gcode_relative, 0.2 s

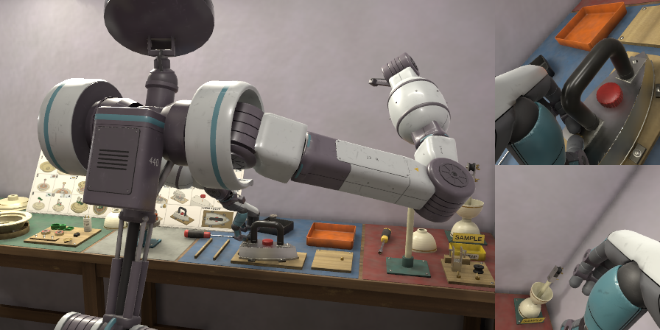R 763 -561 485, 34 -17 -93, 83 -41 38, 46, tips 22 25 153, 34 91 155, 9 91 154. L 625 -8 63, 0 2 -100, -94 34 1, 0, tips 24 -44 133, 27 -68 136, 9 -54 89. Base. Camera -988 -625 677, 92 35 -20, 36 -93 0

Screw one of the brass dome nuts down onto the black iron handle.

T1 G91 G1 X0.0 Y0.0 Z0.0 A0.0 B0.0 C0.0 S46.1
T2 G91 G1 X0.2 Y-0.1 Z0.0 A0.2 B0.0 C-0.2 S0.0
T2 M100 (thumb) -0.4 1.5 0.0
